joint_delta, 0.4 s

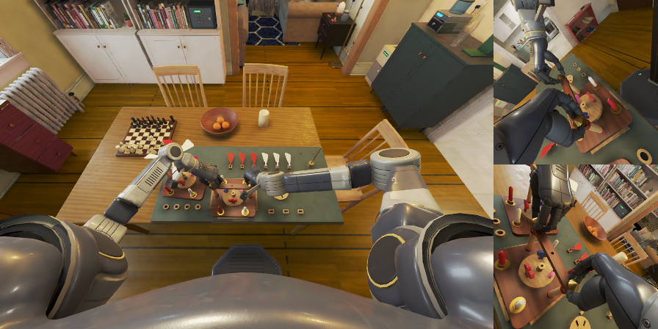R joints 31 63 -124 97 14 -47 77, 419 -21 188, 0 1 -100, 87 49 0, 18, tips 15 29 124, 25 62 126, 7 63 125, -9 40 62, -21 39 56. L joints 58 39 -84 77 77 -76 -83, 421 158 187, 0 0 -100, 9 100 0, 19, tips 15 -29 124, 24 -63 125, 6 -63 125, -10 -40 63, -21 -39 57. Torso joints 774. Base. Head 0 58. Camera 103 0 871, 53 0 -85, 0 -100 0

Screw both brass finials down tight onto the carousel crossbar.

R494462526503478416550485t503525491i497487496m499489495r500500496l500501497 L464521508471526473445485t502483495i498508498m500509497r500500495l500499496 B500500500
